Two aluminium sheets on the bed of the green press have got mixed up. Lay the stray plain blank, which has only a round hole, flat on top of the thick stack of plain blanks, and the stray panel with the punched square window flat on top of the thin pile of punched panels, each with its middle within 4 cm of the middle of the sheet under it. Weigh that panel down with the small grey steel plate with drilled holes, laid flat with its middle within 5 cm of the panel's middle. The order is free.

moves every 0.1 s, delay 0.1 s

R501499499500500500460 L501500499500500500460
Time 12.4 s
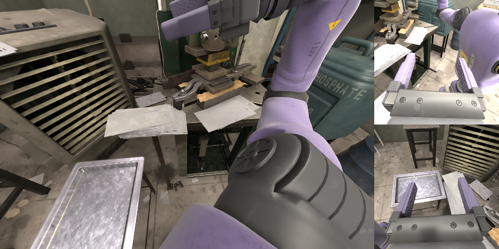C546 R492508307405529510505483598068e556545313 L446529248581507558558504418068e424570190 E449546

R494502502498502501460 L500502502500499498460
R483506509495504503460 L498505506499497495460
R473510515492506505460 L496509510497495493466
R466513519490508507469 L496512514497494491500
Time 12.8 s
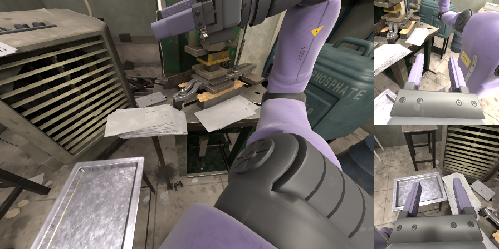C546 R485510311404526513511490599037e556547313 L445531251579503561561498421025e425572190 E449546

R462515522488510508500 L495514516497494490500
R460516524487510508500 L495515517496493489500
R461519524488509509500 L495515518496493488500
R464523522489507511500 L495515517496493488500
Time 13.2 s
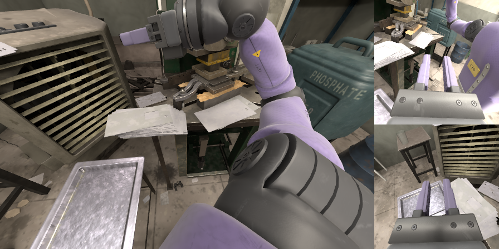C546 R468518322404518523525511596020e556544313 L443538259572494569567483428020e430577190 E449546

R469528521490504513500 L494515517496493489500
R474532519491501514500 L494515517496493489500
R477536517492498515500 L494515518496493489500
R479539516492497516500 L494515518496493489500
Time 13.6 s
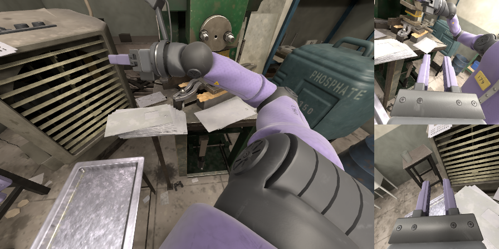C546 R455532331403501523522529593020e552554313 L440545268563486576569466436020e434582191 E449546

R484538513492497514500 L494515517496492488500
R489533509490496511500 L494515517496492488500
R496527505488496507500 L495515517496493489500
R504521501486496503500 L494516517496493489500
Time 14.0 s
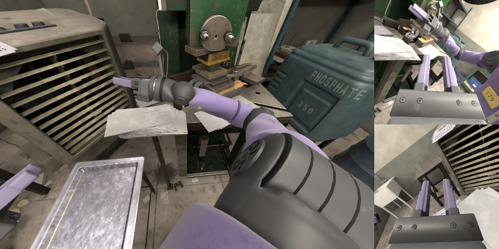C546 R450546336402488518510546588020e549562311 L437551276551481584568450447020e438585192 E449546

R510517497485495499500 L494516517496493489500
R513514494484494497500 L494515517496493488500
R515512493483494496500 L494515517496492488500
R515512492483494496500 L493516517496492489500
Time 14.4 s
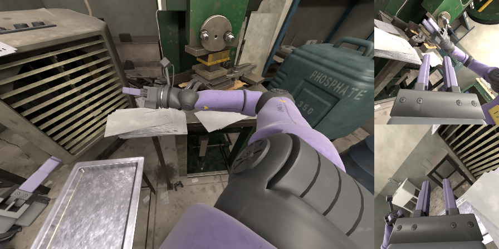C547 R455553335401494512505566575020e555546313 L434559284538478590563435457020e442588195 E449546

R516513491483494496500 L493516516496493489500
R517513491484495497500 L493516516496493488500
R520515492485498498500 L493516517496493488500
R525518494486502500500 L494516517496493489500
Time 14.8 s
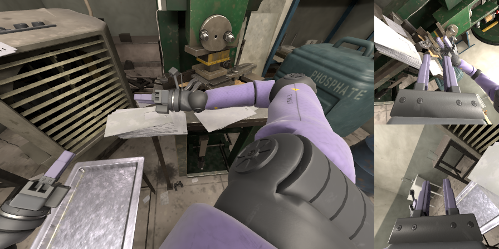C547 R462560333400500507504582557020e559538312 L431566292525478594554423468020e446590199 E449546

R531519496488507502500 L494516516496493489500
R536521497490511504500 L493516516496492489500
R539523499491513504500 L493516517496492488500
R541524501491515504500 L493516517496493488500
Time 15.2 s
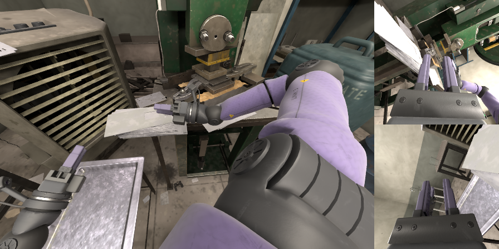C546 R478569332402498521507591541020e562531309 L428574300510481598543412478020e448591204 E449546

R541525501491515505500 L494516517496493489500
R541525500491515505500 L493516516496493489500
R542525500491515505500 L493517516496493488500
R542526500491516505500 L493517516496492488500
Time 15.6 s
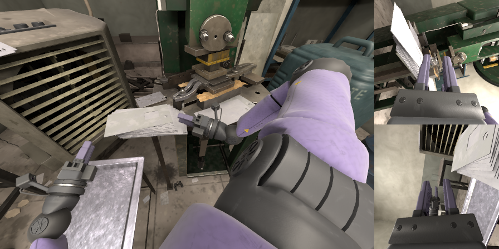C547 R496580333410495544507596526020e563532308 L425581309497486599528405487020e450591210 E449546

R542526500490516505500 L494517516496493489500
R542526500490515505500 L494517516496493489500
R541525499491515504500 L494516516496493489500
R539524499492515504500 L494516515496493489500
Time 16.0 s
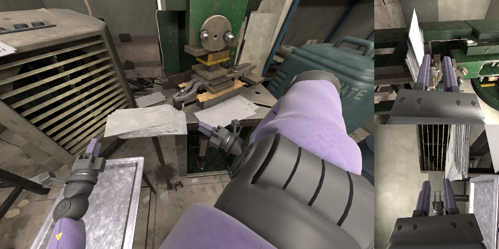C547 R515591333423497563504599510020e563538308 L422589316485493599512401495020e452590218 E449546

R535522499492513504500 L494514513496494490500
R529519499493511503500 L495511510497495492500
R518512499496507502500 L497507506498497495500
R508505499
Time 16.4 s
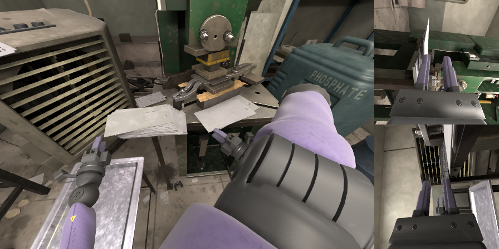C547 R527599333433500575500600500020e563544307 L420594322477500597501400500020e452588223 E449546

hold
L501499498
hold
hold
hold
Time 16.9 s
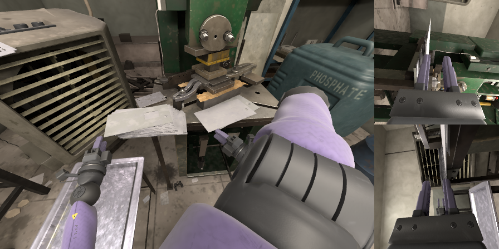C547 R528599333434500575500600500020e563544307 L420595322477500597500400500020e452588224 E449546

R500499498
hold
R500499498
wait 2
R498502501500500500496 L498502501500499500496
R496505503 L497506505
R494507505 L498508508
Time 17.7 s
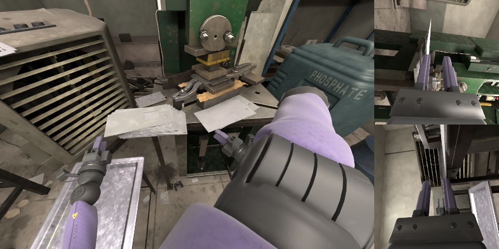C547 R527600334434500575500600500019e563546308 L419596323477500597500400500020e455587227 E449546

R493507507 L498507509
R492504508 L497505509
R492502508 L498503510
R493500507 L498501509
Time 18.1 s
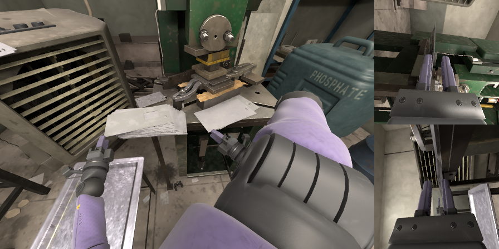C547 R524603337434500575500600500016e562548307 L418599327477500597500400500016e457582235 E449546

R494499505 L499499507
R497499502 L500498503
hold
hold
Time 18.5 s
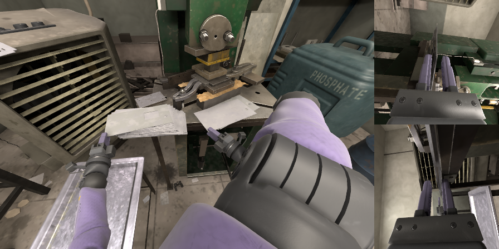C547 R522603340434500575500600500016e562548307 L418599331477500597500400500016e456579239 E449546

R500499499500500500484 L501498497500500499484
hold
L500498497
hold
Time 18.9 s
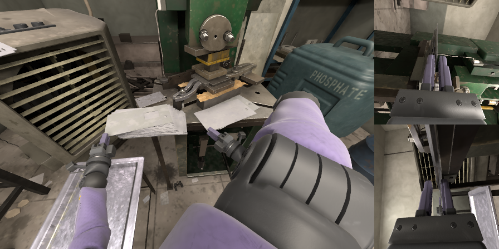C547 R522603340434500575500600500001e562548308 L418600331477500597499400500001e456579239 E449546

hold
hold
hold
R498494496500503500500 L498493497
R494488493500506500500 L496487496
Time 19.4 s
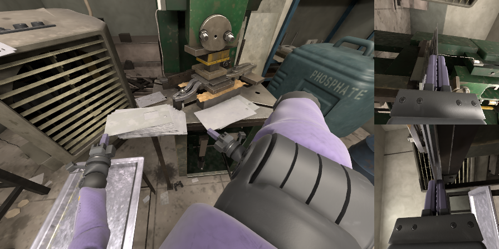C547 R521602339435500576500600499001e562547307 L417599330477501597500400501001e455579238 E449546

R486484490501509500500 L492483495
R477482488501511500500 L487480494501499500500
R466483487501512500500 L481477494
R458485487501511499500 L477476493501499500500
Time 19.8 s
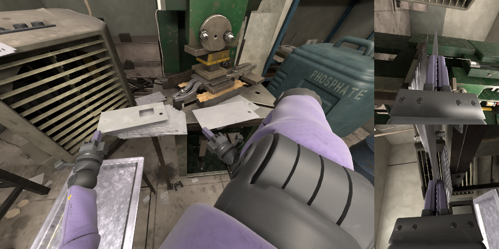C547 R511596335449500586500600499001e561548308 L411591329476500597500400500001e451580235 E449546

R453489488501507500500 L476477493501498500500
R451492490501504500500 L477478493
R449494492501503500500 L481481493
R448496492e466535500 L485484494500499499500
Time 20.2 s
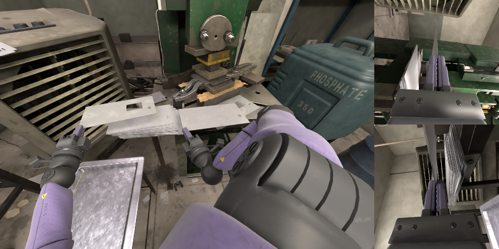C547 R490592331458501591500600499001e553562308 L401583328474500597500400500001e443576234 E449546

R447498493501500500500e461531499 L492489495
R447499494e458528497 Le496496500
R447500494500500500500 L502497497501500500500
R447500494
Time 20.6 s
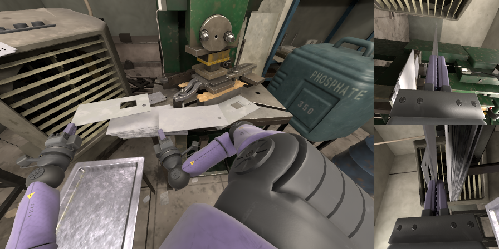C547 R467592329459500591500600499001e536575307 L399581327473501596500400501001e440574233 E449546

R447499494
R447499494501500499500
R447500494
R448502494
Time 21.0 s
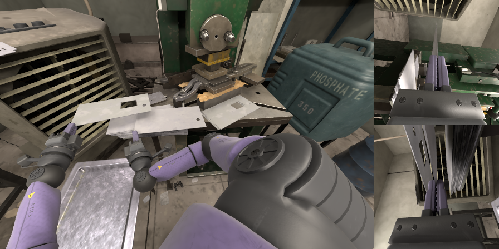C547 R444592327459500591500600500001e515581301 L399581327474500596500400500001e441574233 E449546

R450503495500498500500
R454504496500496500500
R463504499501494499500
R472503503501493499500
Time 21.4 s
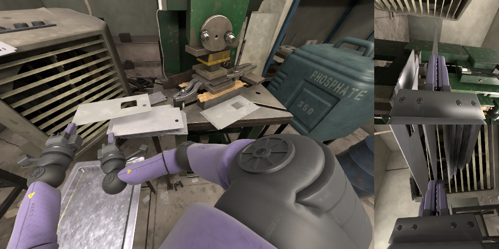C547 R424594327455500589500600499001e499580295 L399581327474500596500400500001e441574233 E449546

R483502505500492499500
R493501506500493499500
R499500504501496499500
hold
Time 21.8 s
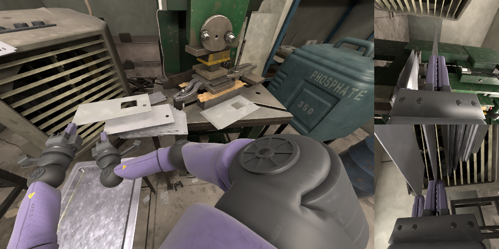C547 R419595329447501585500600499001e498578295 L399581327474500596500400500001e441575233 E449546

hold
R501499499
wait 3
R502498499
hold
hold
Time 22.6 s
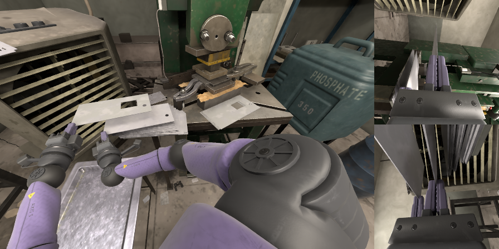C547 R419595329447501585500600499001e498578296 L399581327474500596500400500001e441575233 E449546

hold
R502499499501499500500
R503501499
R503503499501499499500
R503503498501499499500e498498501
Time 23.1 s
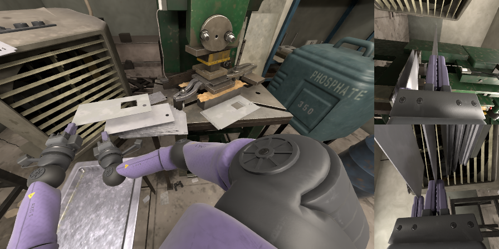C547 R420596329446500584500600500001e499579296 L399581327474500596500400500001e441575233 E449546

R502503498
R502504499
R501504499
R501503498500500500519
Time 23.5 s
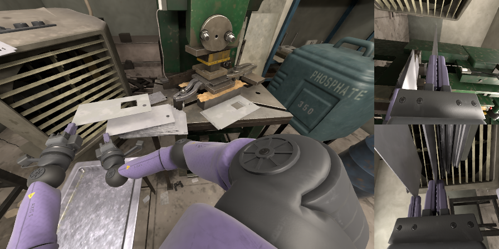C547 R420598329445500584500600500001e499578296 L399581327474500596500400500001e441574233 E449546

hold
hold
hold
hold
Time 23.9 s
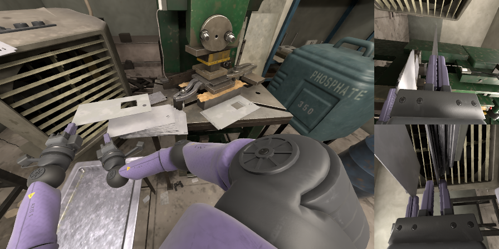C547 R420599329445500584500600500020e499579295 L399581327474500596500400500001e441575233 E449546

hold
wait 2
R503498493
R504498486 L502498497
R504494484500499500500 L503500495
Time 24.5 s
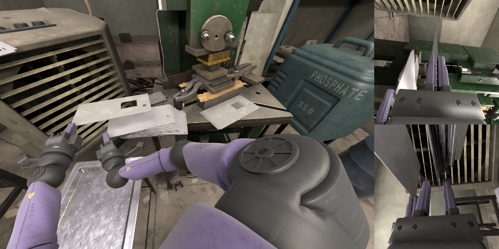C547 R421599327445501584500600500020e499579295 L399581327474500596500400500001e441574233 E449546

R502490485500498500506 L504503494501501500500
R501486489501497500500 L504506494
R499483493501496500500 L505508493501501499500
R498483498500497501500 L505509492501502499500
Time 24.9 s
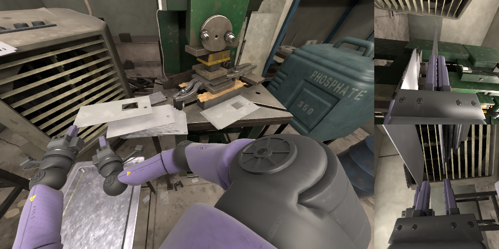C547 R421594322442500582501600500026e501579297 L400584326475500597500400500001e443576233 E449546

R498485502500497501500 L505507490
R499490502 L506506488500501500500
L506503486
L505501485
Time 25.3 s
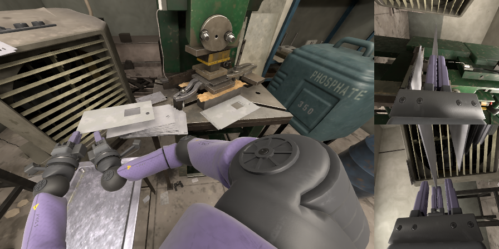C547 R420590322439500579500600500026e502578299 L402589323477500597500400500001e444580228 E449546

L506499485
L506498487
L505497489
L503497493
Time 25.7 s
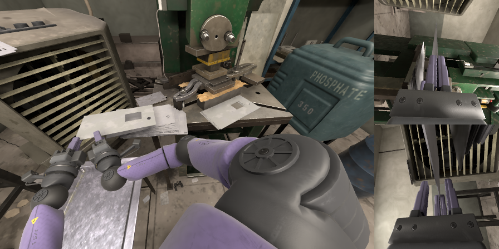C547 R420590322439500579500600500026e502578299 L404589317477500597500400500001e443583222 E449546

hold
hold
R501499499500500500474
L502497498
hold
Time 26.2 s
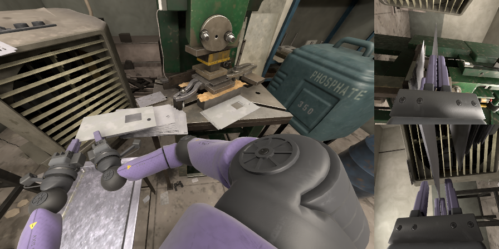C547 R420590322439500579500600500026e502578299 L404589317477500597500400500001e443584221 E449546

hold
hold
hold
hold
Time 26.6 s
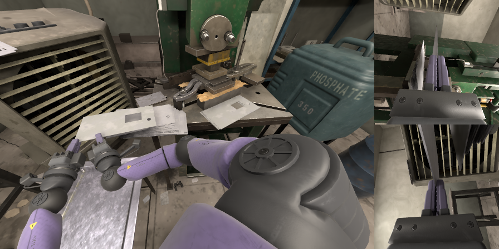C547 R420590322439500579500600500001e502578299 L404589317477500597500400500001e443584221 E449546

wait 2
L501497498500500500519
hold
L502498498
hold
R503498499 L501498498
